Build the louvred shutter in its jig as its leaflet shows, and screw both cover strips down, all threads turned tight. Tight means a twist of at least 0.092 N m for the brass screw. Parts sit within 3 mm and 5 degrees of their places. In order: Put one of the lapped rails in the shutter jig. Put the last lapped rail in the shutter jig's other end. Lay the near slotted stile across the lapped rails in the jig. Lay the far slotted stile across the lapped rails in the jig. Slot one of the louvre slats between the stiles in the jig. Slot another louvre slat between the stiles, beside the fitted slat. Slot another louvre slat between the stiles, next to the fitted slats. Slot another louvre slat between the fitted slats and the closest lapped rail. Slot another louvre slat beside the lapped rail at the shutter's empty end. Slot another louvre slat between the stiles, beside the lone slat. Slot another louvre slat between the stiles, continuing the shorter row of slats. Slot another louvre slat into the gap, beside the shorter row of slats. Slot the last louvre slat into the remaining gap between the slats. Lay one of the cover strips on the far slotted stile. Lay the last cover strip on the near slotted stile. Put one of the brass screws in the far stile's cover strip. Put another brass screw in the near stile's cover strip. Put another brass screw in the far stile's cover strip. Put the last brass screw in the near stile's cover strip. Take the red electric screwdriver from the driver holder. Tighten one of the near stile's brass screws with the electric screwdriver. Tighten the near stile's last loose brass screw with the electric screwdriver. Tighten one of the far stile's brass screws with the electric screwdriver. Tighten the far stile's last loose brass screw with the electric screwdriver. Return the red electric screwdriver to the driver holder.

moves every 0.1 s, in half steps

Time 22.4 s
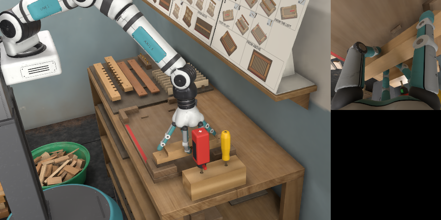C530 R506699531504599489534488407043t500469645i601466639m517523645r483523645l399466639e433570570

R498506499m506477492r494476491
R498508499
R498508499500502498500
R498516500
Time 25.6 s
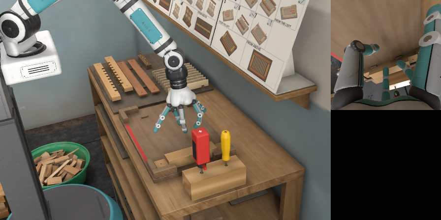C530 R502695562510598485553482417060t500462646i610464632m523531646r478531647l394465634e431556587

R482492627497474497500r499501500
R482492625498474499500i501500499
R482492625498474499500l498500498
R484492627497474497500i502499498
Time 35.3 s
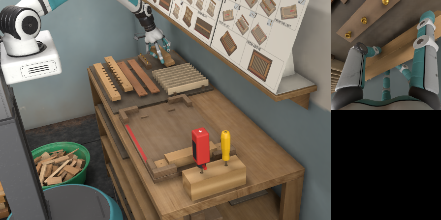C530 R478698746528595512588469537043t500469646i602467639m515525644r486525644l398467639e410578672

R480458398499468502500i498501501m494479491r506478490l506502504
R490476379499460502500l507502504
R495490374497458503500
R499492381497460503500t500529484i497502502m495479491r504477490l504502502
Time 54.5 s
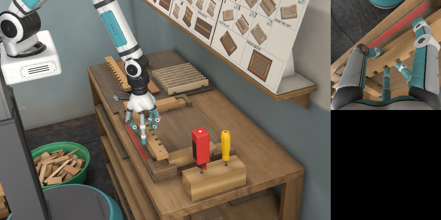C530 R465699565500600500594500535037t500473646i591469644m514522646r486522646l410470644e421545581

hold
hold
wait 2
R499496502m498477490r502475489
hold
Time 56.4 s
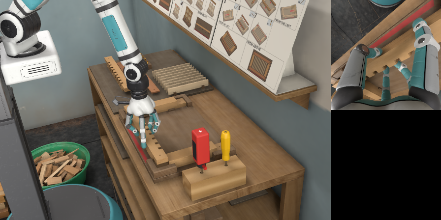C530 R464703565501600500594499535037t500473646i590469644m515522646r486522646l410469644e423548580

R500508500502500501500m501477491r499475489
R501508498502500501500
R500508498
R498508499
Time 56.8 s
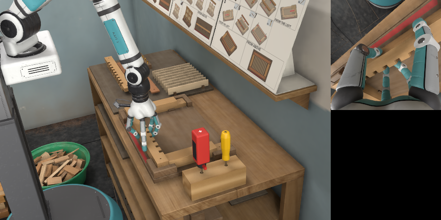C530 R464706565500600501594499535038t500473646i590469644m515522646r486522646l410469644e425550579

R500506500
R500504500m502477491r498475489
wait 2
R498496500
hold
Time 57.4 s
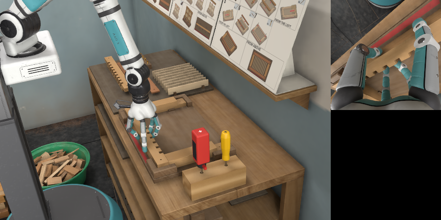C530 R465707565501600501594499534038t500472646i590469644m515522646r485522646l410469644e425551579

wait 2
R498500500t500519491m500485495r500483494l501501500
Rt500505498i500501500m500496499r500496499l500501500
Rt500499500i499500500m501500500r499500500l499500500
Ri499500500m501500500r499500500l499500500
Rt500499500i500501500m501500500r499500500
Ri500501500m501500500r499500500l501501500
Rt500497500m503503500r497502500
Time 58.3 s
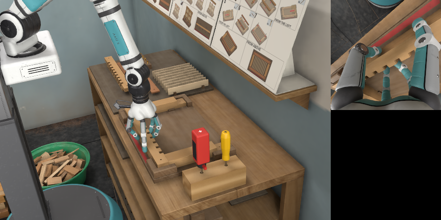C530 R465707565501600501594499534042t500470647i590469644m515524646r485524646l410469644e426551579

Rt500495500i506500497m506505500r494505500l493499496
Rt500494500i513498493m506505500r493506500l488498494
Rt500498500i522495486m503503500r496503500l479496486
Ri519495487m501501500r499501500l486497491
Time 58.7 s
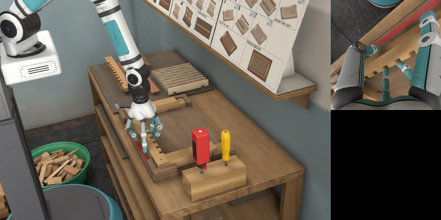C530 R465707565501600501594499535055t500465647i606466635m521529646r479529646l396466636e426551579

Rt500501500i511497491l489497492
R498494500l495498496
R498484500i501499499l497499497
R496470507i502499498
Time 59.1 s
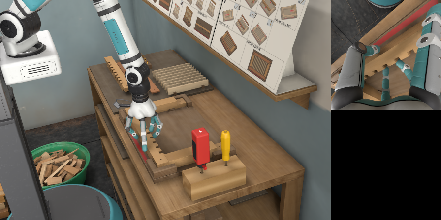C530 R465705565501600501594499534054t500465647i610464632m521529646r479528646l389464631e425550579

R490450529l498499498
R481444558
R473462595
R466484619l499500499
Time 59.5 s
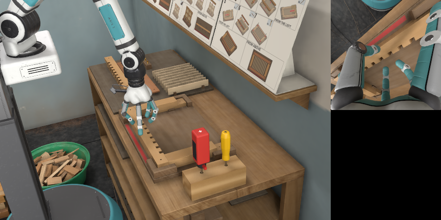C530 R460696580501600501594499534054t500465647i612463630m521529646r479528646l387463629e420541588

R464492627
R462494628
R463494626
R462492626
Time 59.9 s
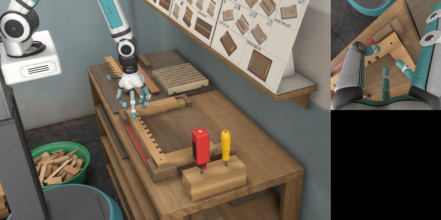C530 R453695607501600500594499534054t500465647i612463629m521529646r479528646l387464629e418537604

R464492627
R464494627
R464494627
R464492627
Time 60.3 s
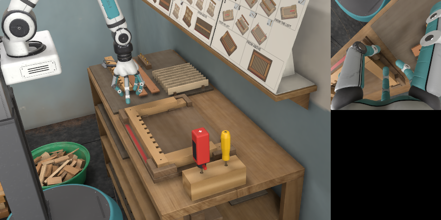C530 R445694634501600500594499534054t500465647i612463629m521529646r479528646l387464629e413535621

R464492627
R464494627
R464494627
R466494627
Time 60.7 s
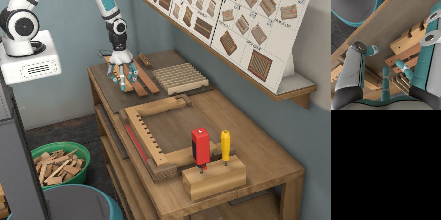C530 R438693661501600500594499534054t500465647i612463629m521529646r479528646l387464629e406536636

R463492626
R464492627
R464492627
R466494627
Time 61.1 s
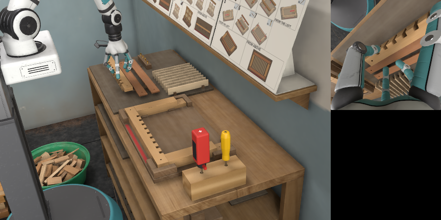C530 R430691689501600500594499534054t500465647i612463629m521529646r479528646l387464629e399538649

R466494627
R466504619
R473530595
R480550566
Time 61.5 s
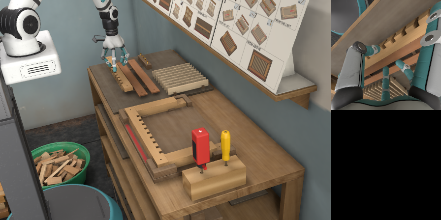C530 R424695712501600500594499534054t500465647i612463629m521529646r479528646l387464629e394546662

R491548533
R498532509
R500514498
R499504496500500500500
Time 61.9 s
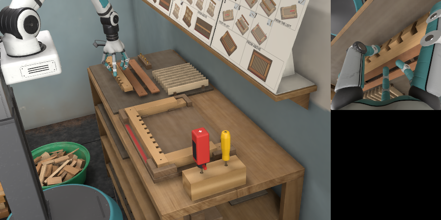C530 R423701714501600500594499534054t500465647i612463629m521529646r479528646l387464629e395552667

R500498498
hold
R498500499
R498506499
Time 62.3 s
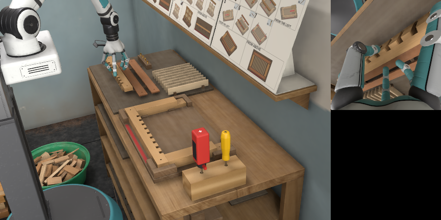C530 R423702715501600500594499534054t500465647i612463629m521529646r479528646l387464629e395553667

R496514499
R496522501
R496526501
R498518499
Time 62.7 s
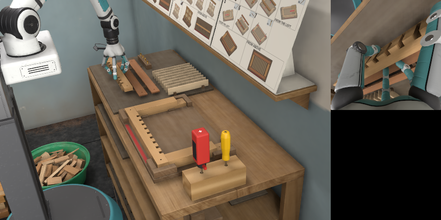C530 R422707715501600500594500534054t500465647i612463629m521529646r479528646l387464629e396556669

R499510496
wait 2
Rt500501500
Rt500504500m498498500r502497500
Rt500507500m496495500r504495500
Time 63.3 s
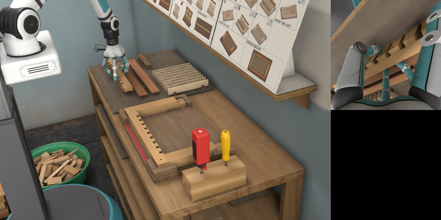C530 R423708715501600500594499534053t500466647i612463629m521528646r480528646l387464629e396557670

Rt500505500m494492500r506492500
Rt500505500m498497500r503497500
Rt500502500r500499500
Rt500514493i497501502m494492495r506491495l503501503
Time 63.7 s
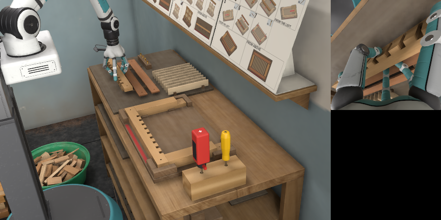C530 R423708715501600500594499534043t500471647i612463629m518525647r483525647l387464629e396557670

Rt500524486i494502505m488483489r511482489l506502505
Rt500529482i494502505m485478486r515477485
R500488498i494502505m487478487l506502505
R500474498i494502505m489478488r512478487l506502505
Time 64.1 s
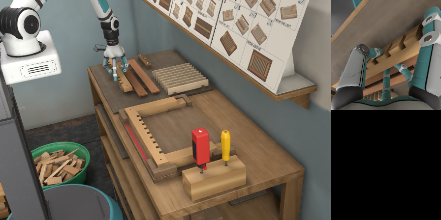C530 R423707715501600500594499534038t500474645i606466635m514523645r486523645l394466635e396557670

R501448496i494502505l506502505
R506424490i494502504m491478488r510478487l506502504
R525426465i494502504l506501504
R547448429i494502504r509477487l504501503
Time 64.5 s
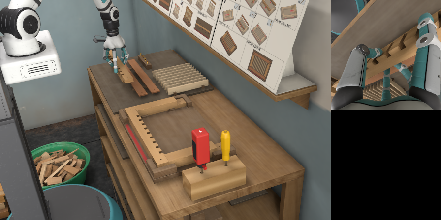C530 R426694710501600500594499535038t500474646i599468640m514523645r487523645l401468640e395547663

R566472405i493502504l505501503
R574486396t500528483m492478489r508477488l502501501
R574492394l500500499
R574492394i497501501l501500500
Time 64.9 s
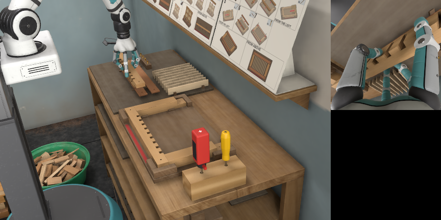C530 R442691689500600501594500534038t500474646i593470644m514523645r486523645l404469642e403542651

R574492394i497501501m493477488r508476487l503501502
R574494393i497501501l505502503
R576494392
R576494394r507476487l502501501
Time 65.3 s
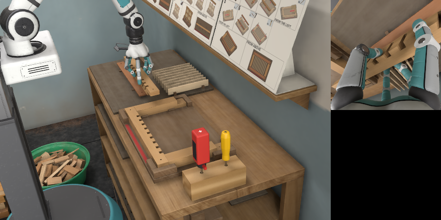C530 R458691666500600501594500534038t500474646i590470645m514523645r486523645l408470644e411541639

R576492394
R574492394m494476488l501501500
R576492394
R576494392r506476488l502501501
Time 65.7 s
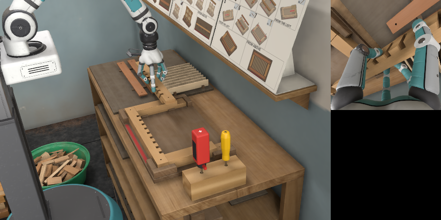C530 R474690644500600501594500534038t500474646i589470645m514523645r486523645l409470644e419542627

R576494394
R574494394
R576492394m495476489r505476488l502501501
R576492392
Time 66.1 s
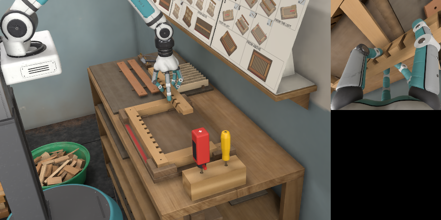C530 R490689622500600501594500534038t500473646i589470645m514523645r486523645l410470645e426546614

R576492394
R574494394
R574494396
R573496397m496476488r504475488
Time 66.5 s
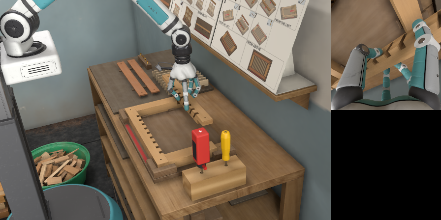C530 R506688599500600501594500535038t500473646i589470645m514523645r486523645l410471645e432553603

R562514412
R546538432
R528544461m497476489r503476488
R511534485500500498500
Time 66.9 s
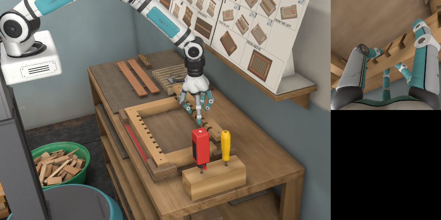C530 R515696587500600501594500534038t500473646i589470645m514523645r486523645l411470645e438565595

R501516498
R496504501
Rm498476489r502476489
hold
R499496502
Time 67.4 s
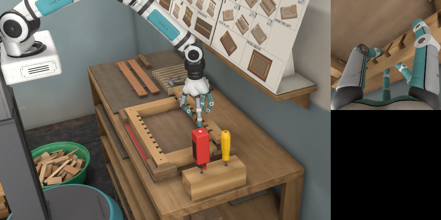C530 R515698587501600501594499534038t500473646i589470645m514523645r485523645l411470645e439567595

R498498500498500500500
R500504500496500499500t500529482m499476489
R502506500496500499500
R501508498496500499500
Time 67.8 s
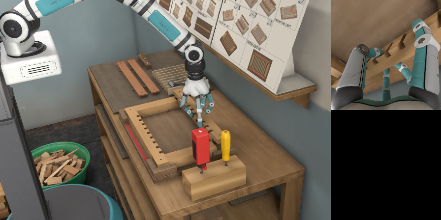C530 R516699587501600499594500535038t500473646i589470645m515522645r485523645l411470645e440568596

R500508498496500499500m500476490r501475489
R498508500
R498506500
R499508502
